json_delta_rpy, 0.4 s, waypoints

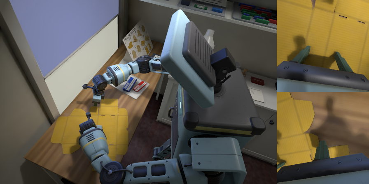R 562 -190 44, 20 7 -98, 19 -98 -3, 0. L 513 2 17, 7 -37 -93, -98 -20 0, 80. Base. Camera 256 494 987, 3 -67 -74, -99 -14 8

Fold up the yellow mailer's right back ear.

{"right": {"position": {"x": 2.7, "y": -1.8, "z": -23.5}, "rotation": {"roll": 9.7, "pitch": 1.8, "yaw": 0.4}}, "left": {"position": {"x": 0.0, "y": 0.0, "z": -10.8}, "rotation": {"roll": 0.3, "pitch": 0.3, "yaw": 0.1}}, "base": {"forward": 0.1, "left": 0.0, "turn_left": 0.0}}
